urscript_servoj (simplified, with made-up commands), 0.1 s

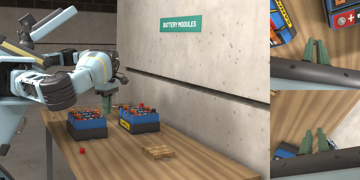R joints 115 81 -69 126 101 -105 93, 370 -385 197, 0 0 -100, -74 -68 0, 13. L joints 125 17 -93 89 -82 90 132, 510 37 152, 0 1 -100, -86 51 1, 9. Torso joints 402. Base. Camera -38 -1511 495, 42 89 -17, 91 -42 3
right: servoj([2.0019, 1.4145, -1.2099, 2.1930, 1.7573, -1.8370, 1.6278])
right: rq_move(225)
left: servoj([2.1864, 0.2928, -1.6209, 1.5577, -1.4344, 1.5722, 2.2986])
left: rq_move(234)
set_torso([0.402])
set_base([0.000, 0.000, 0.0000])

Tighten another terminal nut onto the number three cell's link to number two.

left: servoj([2.1928, 0.1733, -1.6056, 1.5818, -1.4216, 1.5687, 2.4483])
left: rq_move(255)
